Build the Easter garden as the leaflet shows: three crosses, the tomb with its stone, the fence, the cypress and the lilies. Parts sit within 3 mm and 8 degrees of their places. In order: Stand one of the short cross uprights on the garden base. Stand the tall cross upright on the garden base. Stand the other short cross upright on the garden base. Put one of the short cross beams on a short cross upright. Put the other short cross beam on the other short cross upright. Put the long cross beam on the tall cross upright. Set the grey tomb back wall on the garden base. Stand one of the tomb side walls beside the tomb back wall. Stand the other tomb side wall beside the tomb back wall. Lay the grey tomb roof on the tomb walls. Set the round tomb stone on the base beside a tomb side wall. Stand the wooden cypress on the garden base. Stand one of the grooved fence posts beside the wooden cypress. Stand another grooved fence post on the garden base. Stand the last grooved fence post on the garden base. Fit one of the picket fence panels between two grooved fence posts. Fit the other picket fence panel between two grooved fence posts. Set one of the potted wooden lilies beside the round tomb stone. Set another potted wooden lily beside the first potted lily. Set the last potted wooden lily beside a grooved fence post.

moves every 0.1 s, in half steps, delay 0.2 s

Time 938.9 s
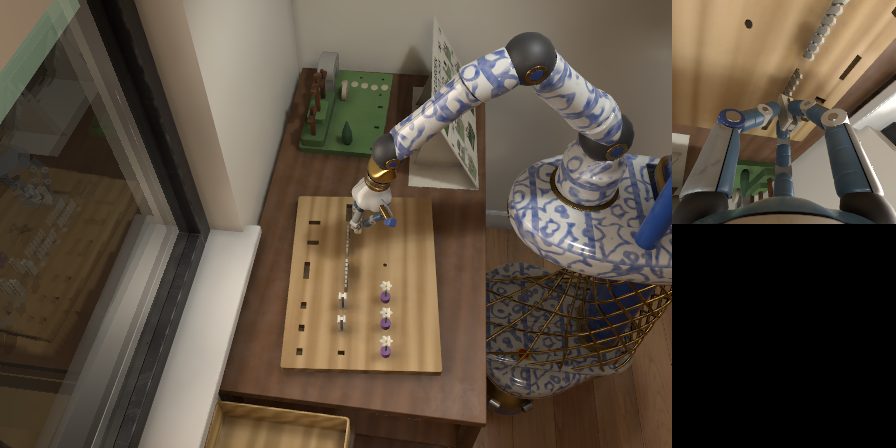C552 R507792479476597503403476510014t500486647i513506647m486507648e585679484

R516510606500504500500
R516508606
R516508606500502500500
R516510606502502499500
R516510606
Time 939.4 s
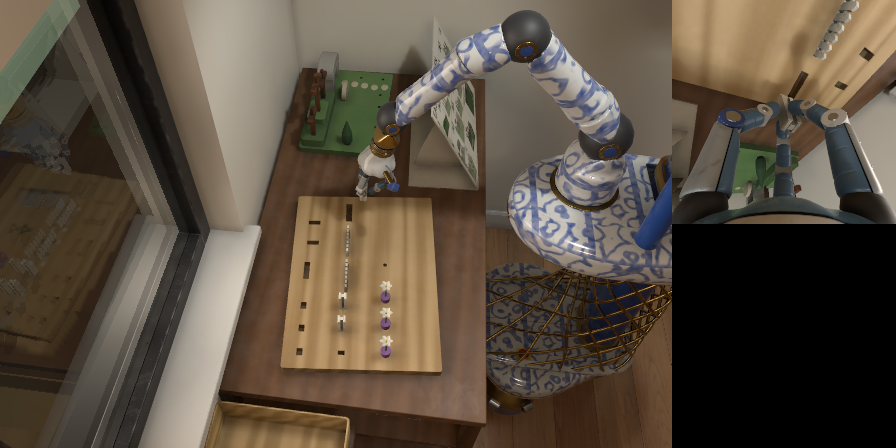C552 R511794507477597503404477512014t500486647i513506647m486507648e585678499

R516508606500504500500
R517508608
R515508607
R516510604500502500500
R516510600
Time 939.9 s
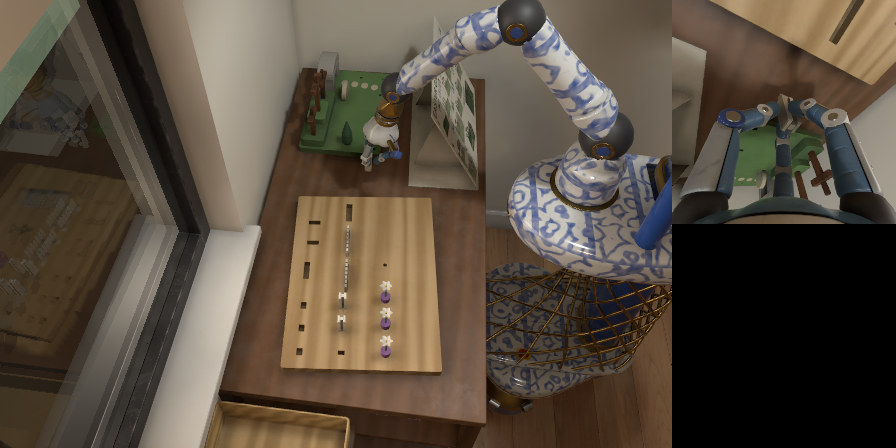C552 R515797536477597504404477514014t500486647i513506647m486507648e587681515

R515510587501502502500
R511510567503502501500
R506516539
R501518517
R500512504
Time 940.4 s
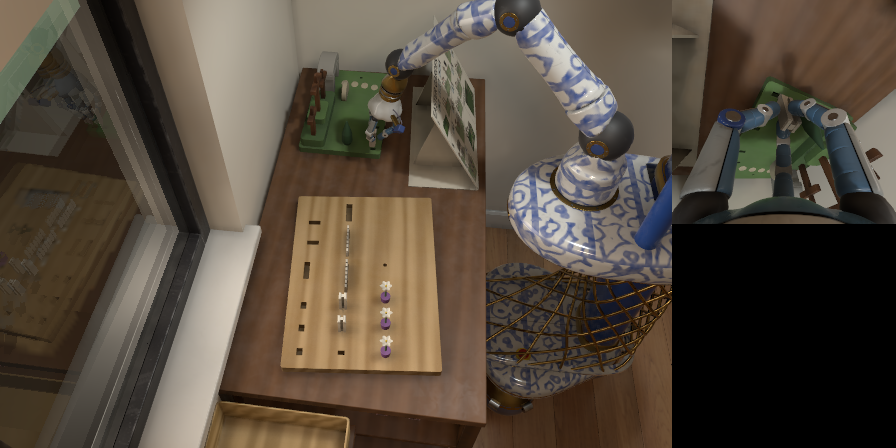C552 R519800560477597504404477515014t500486647i513506647m486507648e589686529

hold
hold
hold
hold
R500502500499502498500
R501506497498504496500
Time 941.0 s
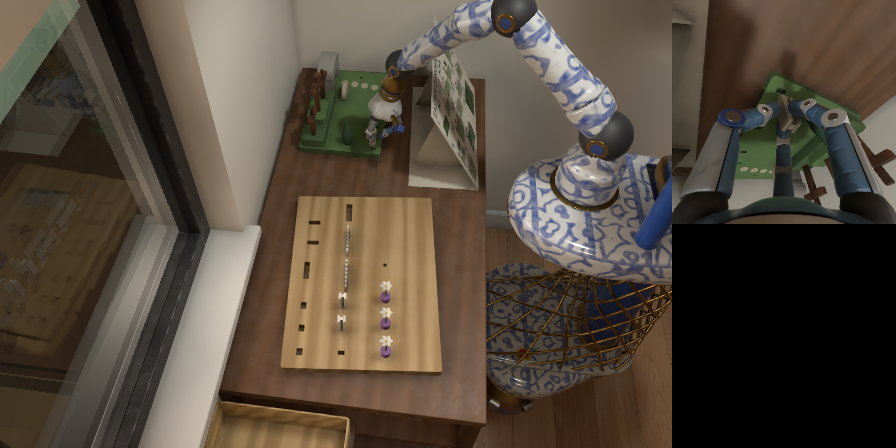C552 R519802562477597505404477515014t500486647i513506647m486507648e588688531

R500508496500506496500
R501508497
R499510498501502497500
R500510500
R499510498
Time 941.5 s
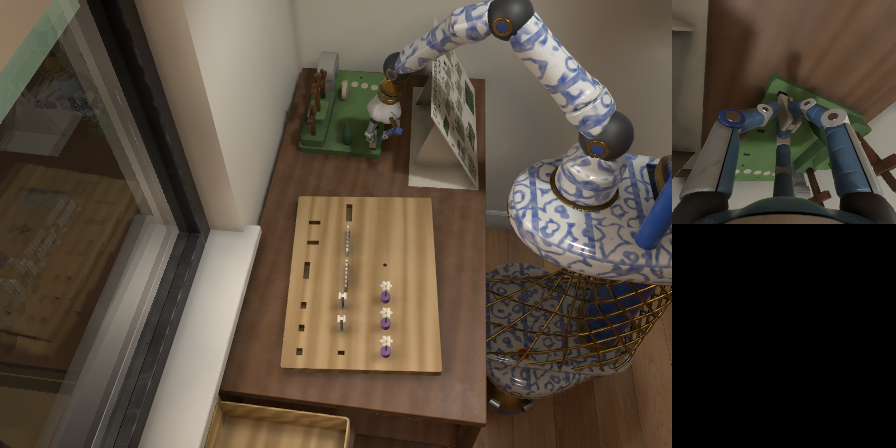C552 R519804562480598506404479518014t500486647i513506647m486507648e586689529

R500508500
R500508500
R500510500
R500510500
R500510500
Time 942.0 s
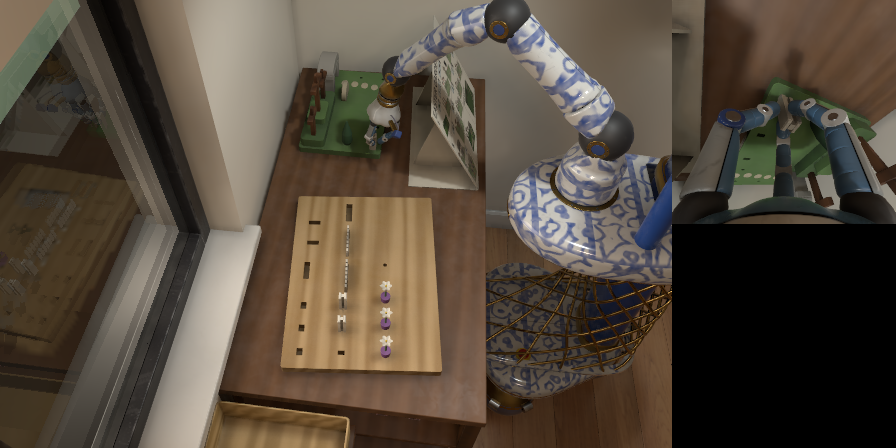C552 R519807561480598506404480519014t500486647i513506647m486507648e585690530

hold
R500502500
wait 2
Ri499500500m502500500
Rm501500500
Rt500499500i500501500m500501500
Rt500498500i500501499m500501499
Rt500497500i501501499m499501499
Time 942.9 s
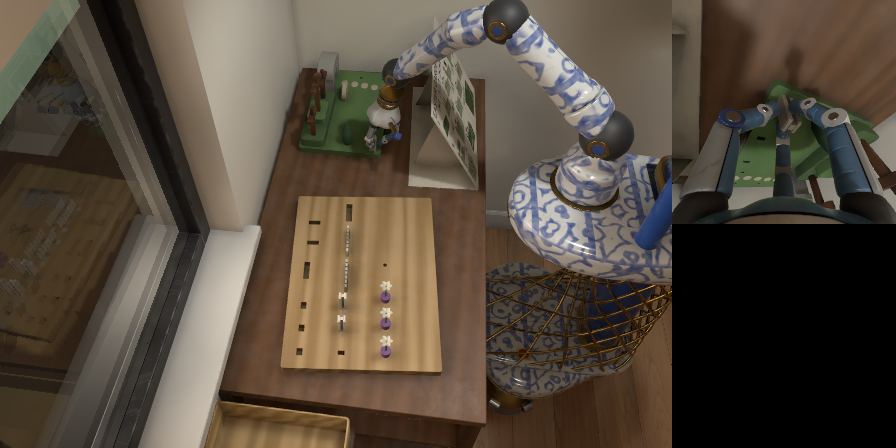C552 R519808561480598506404479519015t500486647i514506648m484507648e584691530

Rt500497500i502501500m498501500
Rt500494500i504503500m496503500
Rt500493500i505504500m495504500
Rt500495500m497503499
Ri502502500m499501499
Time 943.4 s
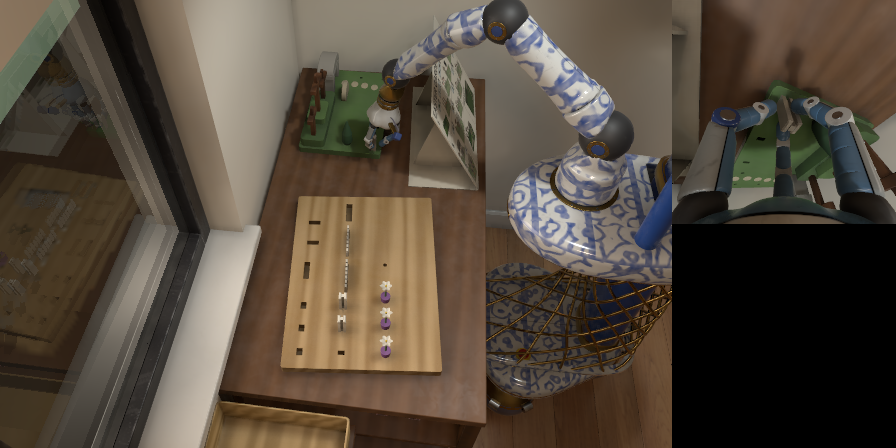C552 R519808561480598506404480519024t500480647i518509647m481510648e584691530

hold
hold
R504490500t500498500i501501500m499501500
R504476500
R504460500t500499500
R501450497
